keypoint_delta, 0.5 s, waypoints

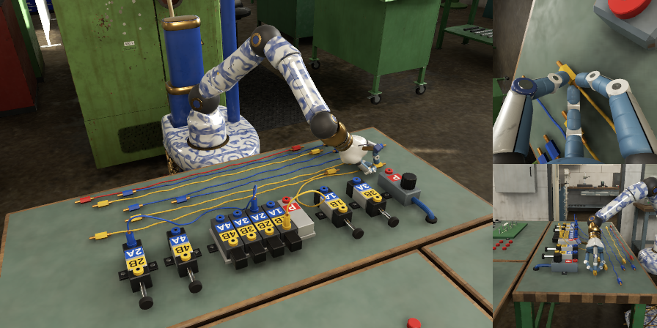R 365 686 1070, 68 69 25, -65 72 -25, 9, tips 0 -17 147, 10 4 145, -10 4 145. Base. Camera 701, -2 53 85, 100 3 0

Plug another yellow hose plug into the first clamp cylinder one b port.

R505445491465538486475518483t500500500i492500497m507501497 B500500500
